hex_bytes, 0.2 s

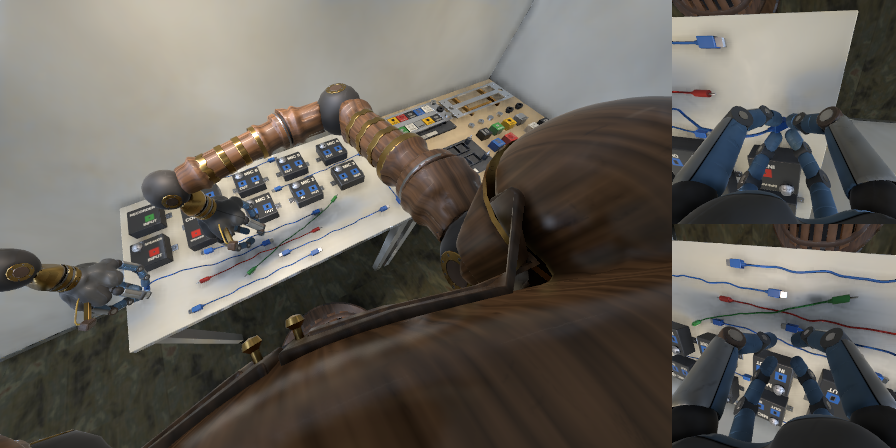R -265 645 318, 29 95 13, -94 26 20, 36, tips 0 -28 179, 28 0 179, 0 28 179, -28 0 179. L -596 702 144, 13 99 6, -29 10 -95, 18, tips 0 18 176, 20 3 177, -3 -20 177, -15 0 176. Base. Camera 759, 0 88 47, 100 0 0

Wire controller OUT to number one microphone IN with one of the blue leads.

8B48DA8039D967C7DCD1180080080080080080080080080080080080083C7C57F59AA9C2801FC0800800800800800800800800800800800800800800800
